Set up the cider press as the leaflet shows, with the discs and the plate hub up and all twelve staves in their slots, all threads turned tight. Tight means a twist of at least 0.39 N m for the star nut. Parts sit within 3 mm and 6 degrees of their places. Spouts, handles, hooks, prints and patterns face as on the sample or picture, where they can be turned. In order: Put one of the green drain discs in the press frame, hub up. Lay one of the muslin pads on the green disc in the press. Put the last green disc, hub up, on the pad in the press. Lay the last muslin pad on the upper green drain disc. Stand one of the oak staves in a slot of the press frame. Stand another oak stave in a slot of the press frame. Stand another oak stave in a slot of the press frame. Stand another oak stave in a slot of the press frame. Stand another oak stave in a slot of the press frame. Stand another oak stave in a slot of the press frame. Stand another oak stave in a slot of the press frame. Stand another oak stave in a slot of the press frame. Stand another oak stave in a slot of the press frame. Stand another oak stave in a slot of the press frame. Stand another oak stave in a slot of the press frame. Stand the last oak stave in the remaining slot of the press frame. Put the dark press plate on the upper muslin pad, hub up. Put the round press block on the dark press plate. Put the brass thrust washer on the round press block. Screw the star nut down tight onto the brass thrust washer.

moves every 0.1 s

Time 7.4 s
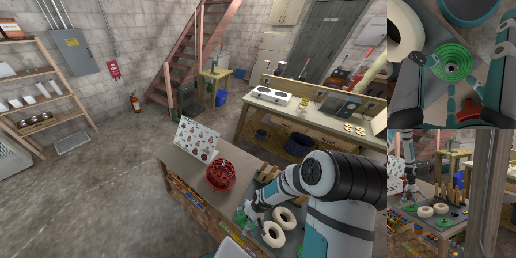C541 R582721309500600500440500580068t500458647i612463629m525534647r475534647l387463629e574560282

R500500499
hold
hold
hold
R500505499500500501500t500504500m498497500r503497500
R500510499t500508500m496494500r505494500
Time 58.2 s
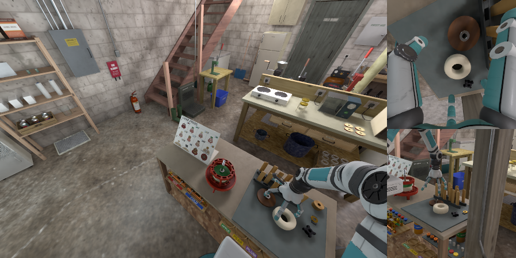C541 R627695318499600500591501459146t500419647i613463629m548565647r453565647l387463629e587552266

R537537470500501499500
R532540474500501499500i501500499
R522539483500501499500
R511534490
R504523495
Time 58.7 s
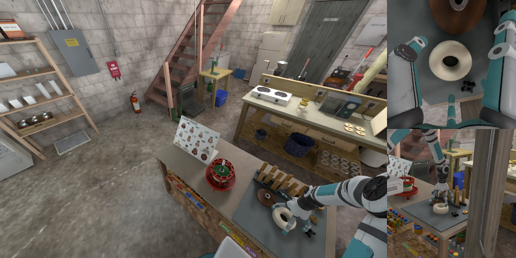C541 R639715309500600500591500458146t500419647i611464631m548565647r453565647l387463629e602564270

R501513498
hold
hold
R499499499i502499498
hold
hold
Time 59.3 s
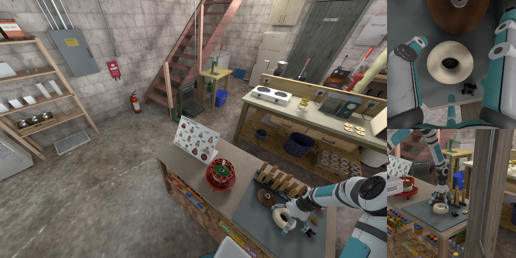C541 R639717309500600500591500458146t500419647i613463629m548565647r453565647l387463629e603567271

hold
R500505498t500504500m498498500r501498500
R500511497t500507500m496495500r503496500
R500514497t500510500m495493500r505493500
R500514498t500510500m494492500r506492500
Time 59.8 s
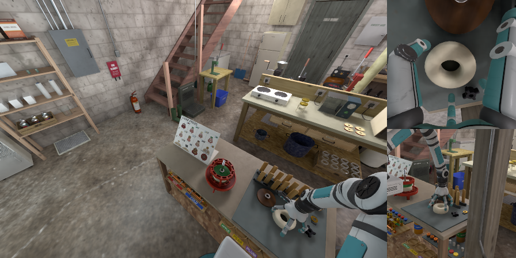C541 R639722308500600500591500458132t500427647i613463629m544560647r456560647l387463629e605569273

R500511498m494491500r506492500
R500506499t500505500m494491500r506492500
R500502499t500504500m494491500r506492500
R500500499501500500500t500505500m497497500r506492500
Rt500494500m497497500r502497500
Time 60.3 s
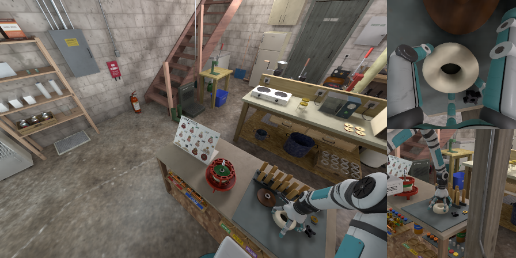C541 R639725308500600500591500458110t500434647i613463629m536549647r464550647l387463629e606572274

Rt500496500m500500499r499500500
Rt500503500i499500501m497497499r501498499l501501502
Rt500511500i496501504m495494499r504494499l504502504
Rt500514500i493503507m494492500r506492499l506502505
R500498499t500511500i493503506m494492500l506502505
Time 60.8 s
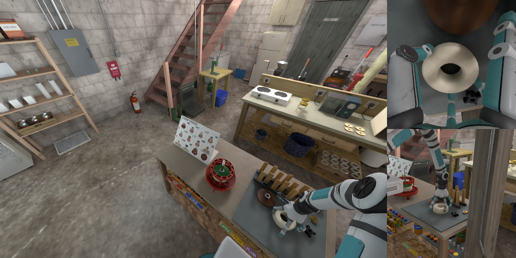C541 R639725308500600500591500458107t500434647i609465633m534548646r465548647l392465633e606572274

R500494499t500514499i493503506m493489499r508489499l506502505
R499488499i494502505l506502505
R494476503m493489499l506502505
R488464508i498500501l506502504
R478457516500499500500l506502504
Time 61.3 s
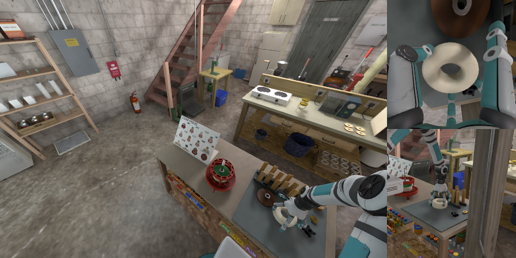C541 R635713311500600501591500458106t500435647i600468640m534548647r465548647l400468639e601565271

R468456523l506502504
R463458528500498500500i497501502l507502504
R460461529500498501500
R459463530500498501500
R459464531500498501500i498501501m492490499l503501501
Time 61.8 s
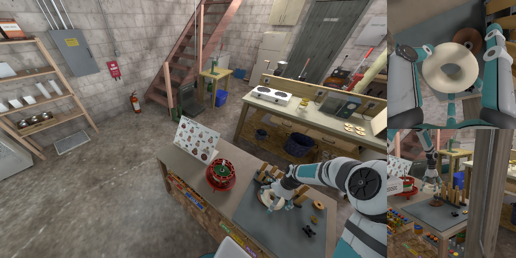C541 R615692327500600500592500461106t500434646i597468642m534547647r465548647l407470644e584552269

R458466532500498500500
R457467533500498500500l503501501
R456468532500498501500i498501501r508490499
R456469532500498501500
R457469533501498501500i497501501m493489499
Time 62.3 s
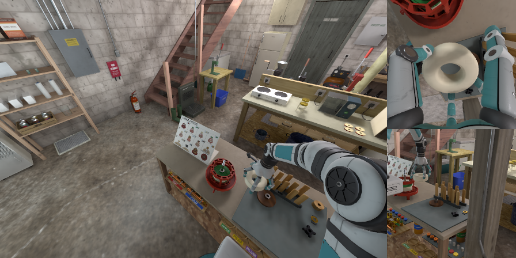C541 R591675345500600500594500465106t500435646i594470643m534548647r465548647l411471645e570548269

R456469533501498501500
R456469533500498500500i497501501
R456471533500498500500i496501502
R455474533501498501500
R455478532501498501500
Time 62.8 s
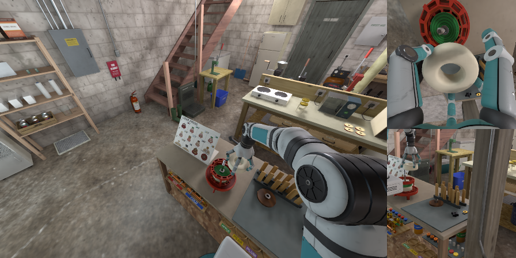C541 R567660364500600500595500468106t500434647i590471645m534547647r465548647l411471645e561550273

R460487529500498500500
R467497525500498500500
R477511517
R487522509
R495532502
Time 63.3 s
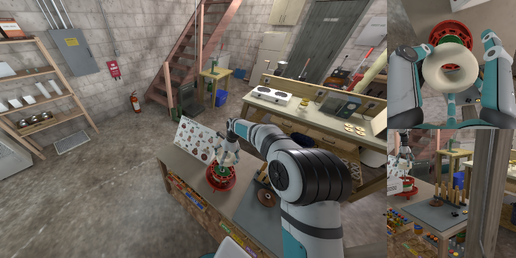C541 R554665375500600500595500470106t500434647i589471645m534547647r465548647l411471645e555557282

R499538499
R500538498
R500532499
R500523499
R500514498
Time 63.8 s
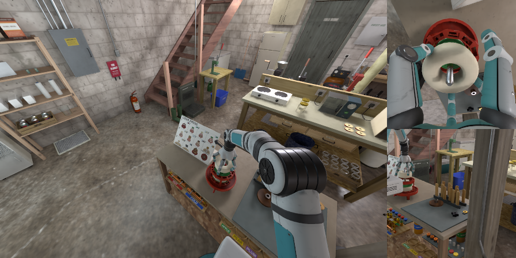C541 R554683375500600500595500470106t500434647i589471645m534547647r465548647l411471645e555564288

R500506498
hold
hold
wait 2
R500504498
R500510498
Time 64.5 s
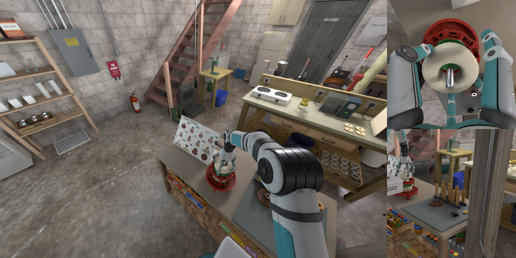C541 R553685375500600500595500470106t500434647i589471645m534547647r465548647l411471645e555565289

R500513498
R500512498m492490499
R500511498
R500510499501499500500
R500506499
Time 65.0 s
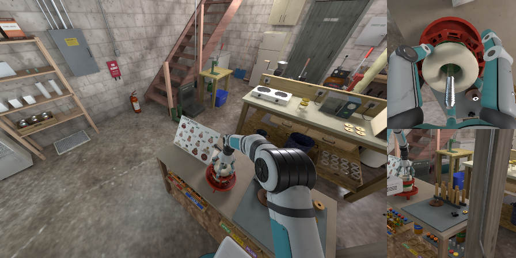C541 R553692375500600500596500471106t500435647i589471645m534548647r465548647l411471645e555569292

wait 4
Rt500510500m494492499r506492500
Rt500503500m498497500r502497500
Rt500499500m500501500r500501500
Rr500501500
Rm501501500r500501500
Rt500499500m501501500r499501500
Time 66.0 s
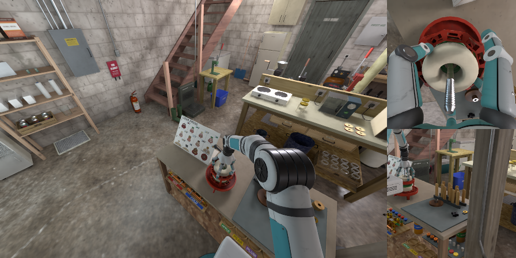C541 R553693375500600501596500471110t500433647i589471645m535549647r464550647l411471645e555569292

Rt500497500m502502500r498502500
Rt500491500i508497496m505507500r495507500l492498496
Rt500490500i513496492m507510500r493510500l487496492
Rt500493500i513496492m507509500l487496492
Ri513496491l487496491
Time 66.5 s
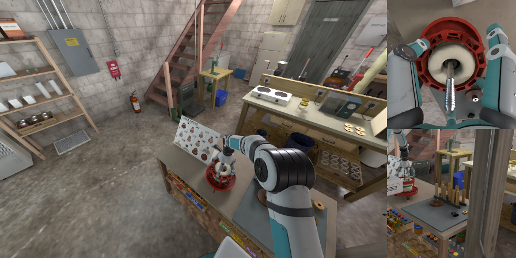C541 R553693375500600501596500471128t500424647i597469641m541556647r459557647l402468640e555569292

Rt500501500i513496491
R500498498t500499500i509497493m502503500r498503500l493497495
R500494498t500495500i506498495m504505500r496505500l494498496
R499488498500499500500t500491500i503499497m506508500r494508500l495498496
R497482498500490500500t500491500m506508500r494508500
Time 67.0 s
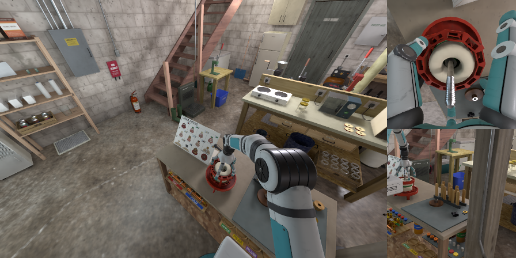C541 R553690375500600501596500471145t500418647i612464630m547564647r453564647l388464630e554568291

R495478498500480500500t500495500
R494480498500475500500t500499500
R494484497499473500500t500501500
R493487497499472500500
R493488498500471501500
